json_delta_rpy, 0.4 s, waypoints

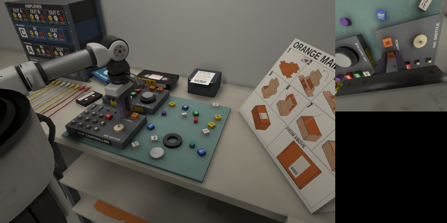R 677 249 39, 0 0 -100, -99 -12 0, 24. Base. Camera 227 -218 470, 69 45 -57, 52 -85 -4

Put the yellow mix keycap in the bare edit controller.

{"arm": {"position": {"x": 40.2, "y": -20.1, "z": 24.4}, "rotation": {"roll": 0.1, "pitch": -0.1, "yaw": -7.2}, "grip": 0.25}, "base": {"forward": 0.1, "left": 0.0, "turn_left": 0.0}}
